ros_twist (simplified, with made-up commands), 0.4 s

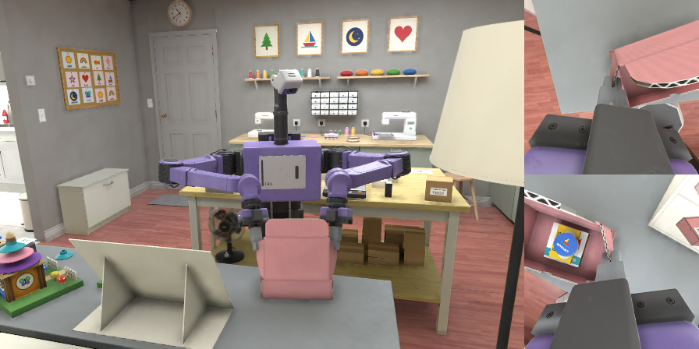R 550 -107 930, 53 13 -84, 40 -91 11, 2. L 575 140 937, 37 -10 -93, -54 -84 -12, 2. Base. Camera 1699 -87 1465, -97 0 -25, 1 100 -2

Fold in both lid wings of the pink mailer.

right_twist: {linear: {x: -0.018, y: 0.034, z: -0.014}, angular: {x: 0.20, y: -0.17, z: -0.66}}
right_gripper: {position: 0.000}
left_twist: {linear: {x: -0.023, y: -0.024, z: -0.012}, angular: {x: -0.20, y: -0.13, z: 0.65}}
left_gripper: {position: 0.000}
cmd_vel: {linear: {x: 0.000, y: 0.000}, angular: {z: 0.000}}
